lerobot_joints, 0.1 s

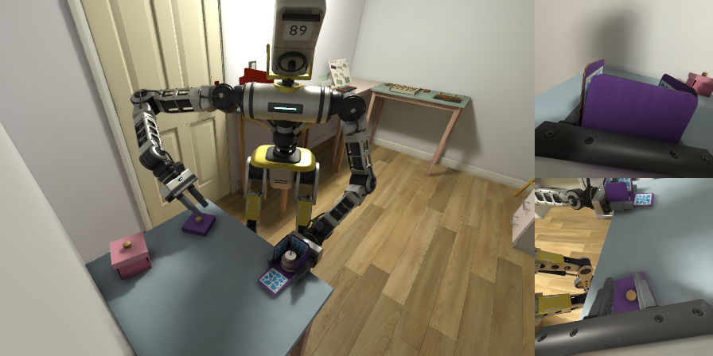R joints 27 86 -49 119 -61 44 -67, 356 -238 81, 19 70 -69, 97 -25 1, 32. L joints 6 22 -39 93 -136 -7 -23, 497 41 17, 82 -57 0, -57 -82 0, 76. Torso joints 376. Base. Camera 919 33 590, -83 -9 -55, -12 99 3
{"right_j1.pos": 26.9, "right_j2.pos": 85.8, "right_j3.pos": -49.2, "right_j4.pos": 118.7, "right_j5.pos": -60.9, "right_j6.pos": 43.6, "right_j7.pos": -66.7, "right_grip.pos": 29, "left_j1.pos": 5.8, "left_j2.pos": 22.5, "left_j3.pos": -38.8, "left_j4.pos": 93.2, "left_j5.pos": -135.5, "left_j6.pos": -6.7, "left_j7.pos": -23.1, "left_grip.pos": 69, "t1.pos": 376.1, "forward.pos": 0.0, "left.pos": 0.0, "turn_left.pos": 0.0}

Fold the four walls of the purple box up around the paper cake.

{"right_j1.pos": 23.0, "right_j2.pos": 90.8, "right_j3.pos": -50.5, "right_j4.pos": 115.9, "right_j5.pos": -47.3, "right_j6.pos": 41.3, "right_j7.pos": -81.0, "right_grip.pos": 29, "left_j1.pos": 6.2, "left_j2.pos": 21.8, "left_j3.pos": -38.1, "left_j4.pos": 93.3, "left_j5.pos": -135.4, "left_j6.pos": -5.7, "left_j7.pos": -23.5, "left_grip.pos": 68, "t1.pos": 376.1, "forward.pos": -0.1, "left.pos": 0.0, "turn_left.pos": 0.0}
